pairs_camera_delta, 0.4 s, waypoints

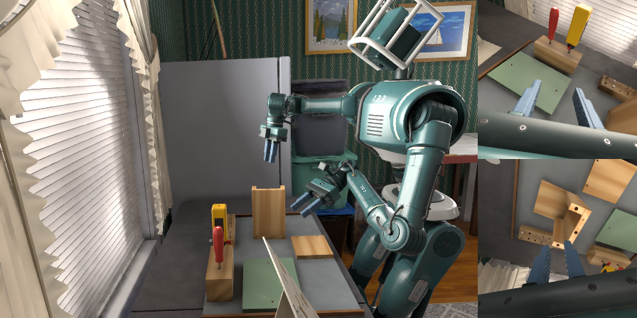R 113 -2 1278, -12 97 19, 50 23 -83, 22. L 191 160 1082, -79 59 -17, -34 -20 92, 52. Base. Camera 1351, -4 -97 -23

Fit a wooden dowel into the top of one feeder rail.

R: position x=-23 y=+24 z=+22 rotation rx=+5.5 ry=-33.5 rz=-3.0 | L: position x=+0 y=+0 z=+0 | base forward=+0 left=+0 turn_left=+0.0
